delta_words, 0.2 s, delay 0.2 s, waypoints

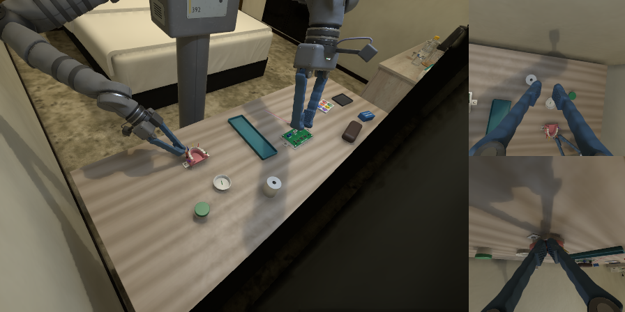R -96 571 498, 71 70 -7, 2 9 100, 1. L 212 302 392, 6 91 -40, -78 -21 -59, 22. Camera 609, 12 75 65, 99 -16 0

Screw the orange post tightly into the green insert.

R right 3 up 2 near 6 tipnear 39 ccw 37 tipleft 4 close 1 L down 1 tipaway 0
